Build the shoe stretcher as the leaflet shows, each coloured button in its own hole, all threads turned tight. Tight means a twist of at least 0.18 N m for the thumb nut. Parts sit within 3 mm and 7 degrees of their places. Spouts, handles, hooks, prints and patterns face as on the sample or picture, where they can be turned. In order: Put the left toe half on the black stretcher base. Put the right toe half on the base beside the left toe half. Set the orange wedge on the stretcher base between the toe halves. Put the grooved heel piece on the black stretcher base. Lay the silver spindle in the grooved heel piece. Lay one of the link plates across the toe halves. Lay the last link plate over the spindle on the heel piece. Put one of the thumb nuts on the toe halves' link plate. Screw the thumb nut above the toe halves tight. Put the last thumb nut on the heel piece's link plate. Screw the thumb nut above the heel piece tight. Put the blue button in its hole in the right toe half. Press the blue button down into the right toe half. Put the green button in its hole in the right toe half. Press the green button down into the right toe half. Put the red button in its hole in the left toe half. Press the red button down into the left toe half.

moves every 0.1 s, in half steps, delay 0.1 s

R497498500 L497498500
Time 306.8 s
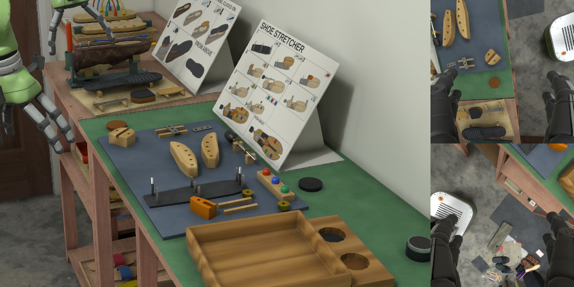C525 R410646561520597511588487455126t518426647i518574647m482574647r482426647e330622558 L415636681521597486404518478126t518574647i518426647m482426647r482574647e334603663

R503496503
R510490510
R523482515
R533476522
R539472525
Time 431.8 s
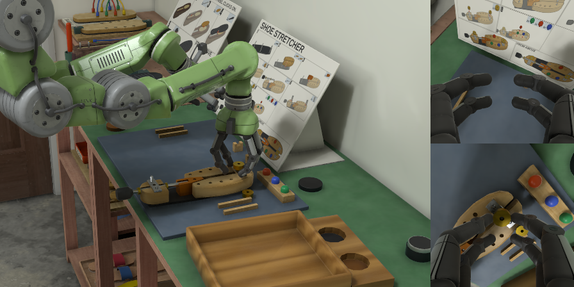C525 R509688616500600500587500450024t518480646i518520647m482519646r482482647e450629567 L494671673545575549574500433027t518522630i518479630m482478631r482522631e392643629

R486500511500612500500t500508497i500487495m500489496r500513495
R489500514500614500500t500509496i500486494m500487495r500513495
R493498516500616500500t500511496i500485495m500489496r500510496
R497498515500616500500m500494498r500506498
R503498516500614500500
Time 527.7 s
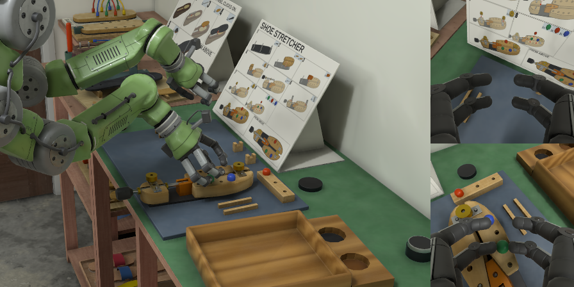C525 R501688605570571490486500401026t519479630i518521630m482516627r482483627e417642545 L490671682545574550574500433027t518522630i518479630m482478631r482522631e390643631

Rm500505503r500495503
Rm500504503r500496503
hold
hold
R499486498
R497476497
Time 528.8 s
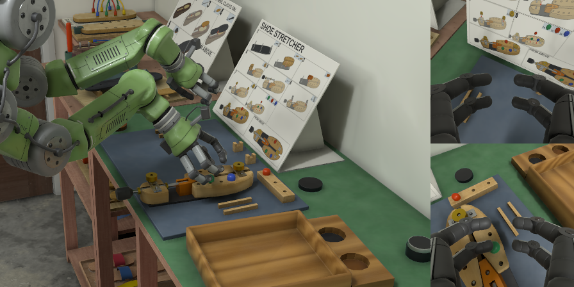C525 R500685601570571489485500401026t519479630i518521630m482521630r482479630e415642542 L490671682545574549574500433027t518522630i518479630m482478631r482522631e390643631

R496522495500500500500
R496526498
R496526498r500498502
R495524497
Rr500497503
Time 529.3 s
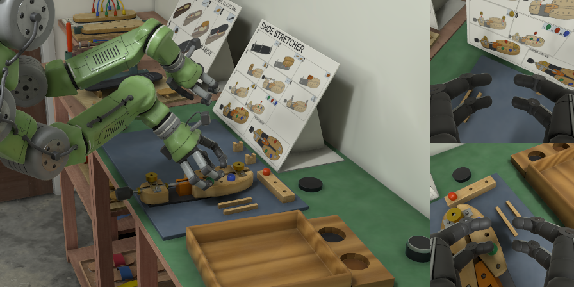C525 R501687601571570490485502401026t519479630i518521630m482521630r482480628e415643541 L491671682545574550574500433027t518522630i518479630m482478631r482522631e390643631

Rr500496504
Rr500496505
Rr500495505
R492526494r500495506
R492530494r500494506
R492532494
Rr500492507
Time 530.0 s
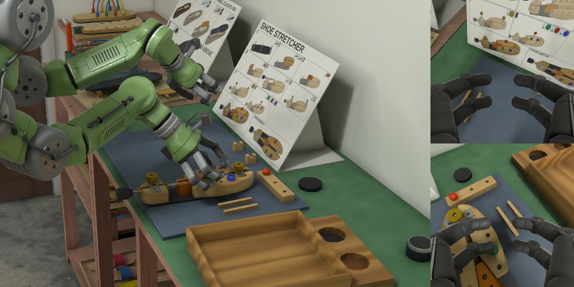C525 R501687601571570491485503401026t519479630i518521630m482521630r482481628e415643542 L490670682545574550574500433027t518522630i518479630m482478631r482522631e390643631

hold
Rr500491508
R491528492r500490508 L500500503500502500500
R491514492r500489508 L496500511500508500500
R495498494r500489508 L491500520498516501500
R508476506r500489507 L485498533498524501500
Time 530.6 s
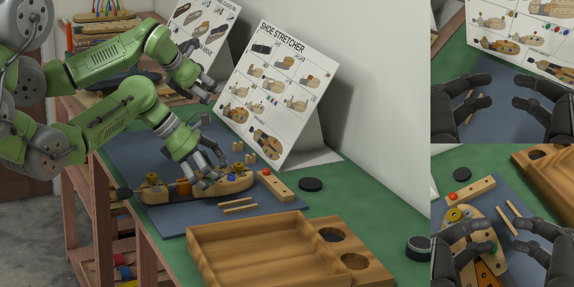C525 R500687600570571491485502401026t519479630i518521630m482521630r482478632e415642541 L489671684548575546570500428027t518522630i518479630m482478631r482522631e389644631

R529458523497504500500 L482498541500530500500
R559466547499508498500r500501498 L482498535502528499500
R584490565499508498500r500507495 L486496524500520497500
R596502574500510500500 L494498512
R598504572500510500500r500505496 L498500504500502500500
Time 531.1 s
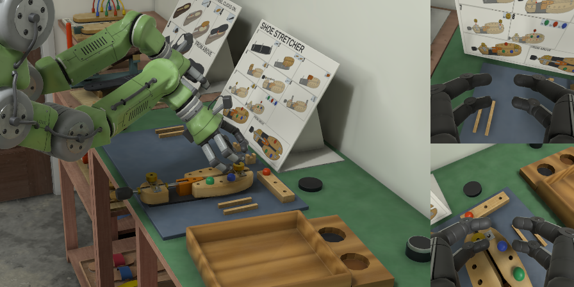C525 R517682613569571484478500402026t519479630i518521630m482521630r482476632e429638560 L486670692557574536554500416027t518522630i518479630m482478631r482522631e386644633

R587506566502508499500r500503498
R570510551502506499500
R542516533
R518520516
R505514503
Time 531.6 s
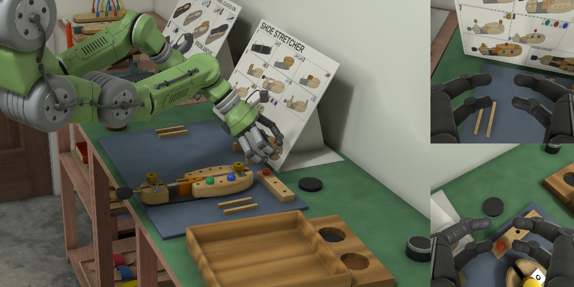C525 R533686625568571481473499404026t519479630i518521630m482521630r482478630e443632576 L487671692556574536554500416027t518522630i518479630m482478631r482522631e386644633

hold
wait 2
R499500498
hold
L499498496
hold
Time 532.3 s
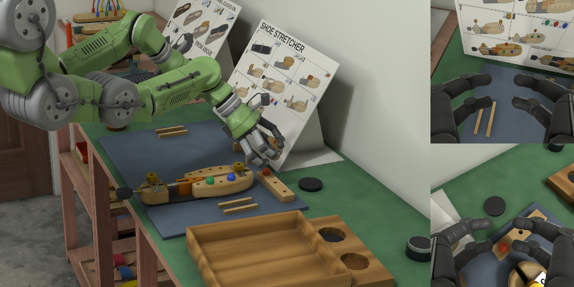C525 R534686625568571481474500404026t519479630i518521630m482521630r482478630e444632576 L487671692556574536554500416027t518522630i518479630m482478631r482522631e386644633

hold
hold
R499510498
R499522498
R497530497
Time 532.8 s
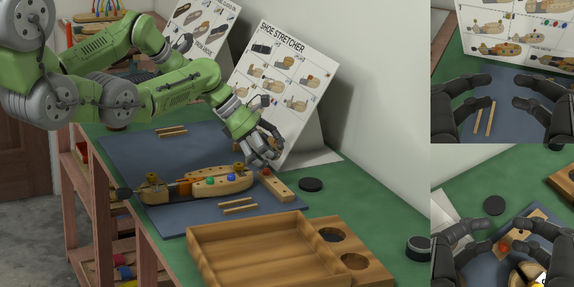C525 R534689625568571481474500404026t519479630i518521630m482521630r482478630e444633577 L487670691556574536554500416027t518522630i518479630m482478631r482522631e386644633

R497532497
R499526498
R499520498
hold
hold
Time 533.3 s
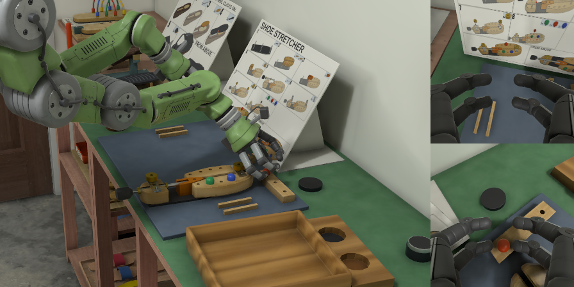C525 R534695625568571481474500404026t519479630i518521630m482521630r482479630e444634577 L487670691556574536554500416027t518522630i518479630m482478631r482522631e386644633

hold
Rt500502500i500498500m500498500r500502500
R497504497500502500500t500504500i500495500m500496500r500504500
hold
Rt500504500i500495500m500496500r500504500
R499502496i500496501m500496501r500504501
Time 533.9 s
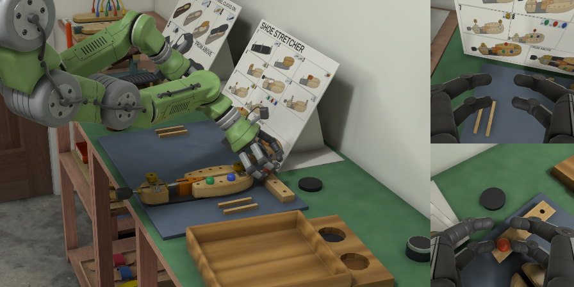C525 R534695625568571481473500404018t519483630i518517630m482518630r482482630e444634578 L487670691556574536554500416027t518522630i518479630m482478631r482522631e386644633

Rt500503500i500497500m500496501r500504501
Rt500503500
Rt500502498i500493496m500493497r500507497
Rt500508494i500484490m500484490r500516490
Rt499513490i500477483m500476483r500524483
Rt499510493i500484489m500479486r500521486
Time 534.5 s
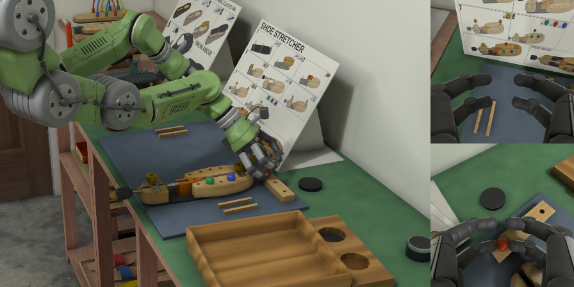C525 R534695625568571481473500404000t519490627i518505625m482515629r482485629e444634577 L487671691556574536554500416027t518522630i518479630m482478631r482522631e386644633

Rt500504498i500493496m500482489r500518489
Rt501499502i500498500m500488494r500512494
Rt501495503i500504502m500494497r500506497
Rt500495505i500510506m500498502r500502502
hold
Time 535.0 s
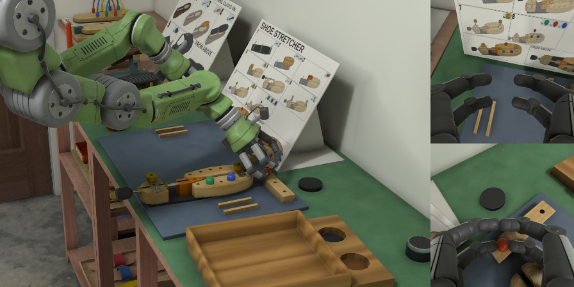C525 R534695625568571481473500404003t519488628i518506627m482515630r482485630e444634577 L487670691556574536554500416027t518522630i518479630m482478631r482522631e386644633

R499500498i500507504
R500488497
R499470496m500496500r500503500
R492444496500498500500m500496499r500504499
R478432495r500502499
